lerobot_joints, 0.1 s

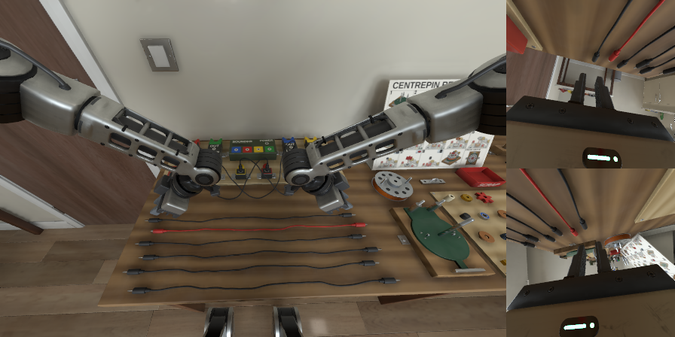R joints 99 24 -128 112 81 -103 -3, 366 -248 74, 3 -74 -67, 100 2 2, 18. L joints 103 21 -133 112 88 -98 1, 351 250 73, -4 74 -67, -100 -7 -1, 18. Torso joints 413. Base. Head 0 47. Camera 120 0 466, 68 0 -73, 0 -100 0
{"right_j1.pos": 99.4, "right_j2.pos": 23.5, "right_j3.pos": -128.2, "right_j4.pos": 111.9, "right_j5.pos": 81.1, "right_j6.pos": -102.9, "right_j7.pos": -2.9, "right_grip.pos": 17, "left_j1.pos": 103.1, "left_j2.pos": 20.9, "left_j3.pos": -133.1, "left_j4.pos": 112.0, "left_j5.pos": 88.1, "left_j6.pos": -98.2, "left_j7.pos": 1.0, "left_grip.pos": 16, "t1.pos": 412.9, "forward.pos": 0.0, "left.pos": 0.0, "turn_left.pos": 0.0, "pan.pos": -0.1, "tilt.pos": 46.9}

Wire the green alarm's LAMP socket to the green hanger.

{"right_j1.pos": 95.7, "right_j2.pos": 21.1, "right_j3.pos": -129.7, "right_j4.pos": 110.1, "right_j5.pos": 79.8, "right_j6.pos": -102.9, "right_j7.pos": -1.3, "right_grip.pos": 17, "left_j1.pos": 99.7, "left_j2.pos": 19.4, "left_j3.pos": -134.9, "left_j4.pos": 110.6, "left_j5.pos": 86.1, "left_j6.pos": -97.8, "left_j7.pos": 2.0, "left_grip.pos": 16, "t1.pos": 412.9, "forward.pos": 0.0, "left.pos": 0.0, "turn_left.pos": 0.0, "pan.pos": -0.1, "tilt.pos": 46.9}
